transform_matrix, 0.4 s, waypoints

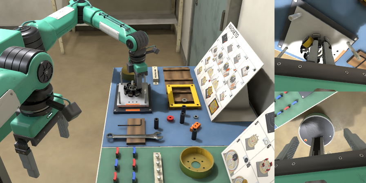R 403 -130 285, 0 0 -100, 0 -100 0, 110. L 397 499 65, 0 1 -100, 62 -78 -1, 12. Base. Camera 730 -471 731, -27 78 -57, 95 31 -2
right matrix: 1.000 0.000 -0.002 0.403 0.000 -1.000 -0.002 -0.130 -0.002 0.002 -1.000 0.285; gripper: 0.110
left matrix: 0.782 0.624 -0.001 0.397 0.624 -0.782 0.009 0.499 0.005 -0.007 -1.000 0.065; gripper: 0.012
base: 0.000 0.000 0.000

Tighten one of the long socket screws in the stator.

right matrix: 1.000 0.000 -0.002 0.403 0.000 -1.000 -0.001 -0.130 -0.002 0.001 -1.000 0.284
left matrix: 0.717 0.697 0.004 0.397 0.697 -0.717 0.001 0.499 0.004 0.002 -1.000 0.065; gripper: 0.000
base: 0.000 -0.001 0.000
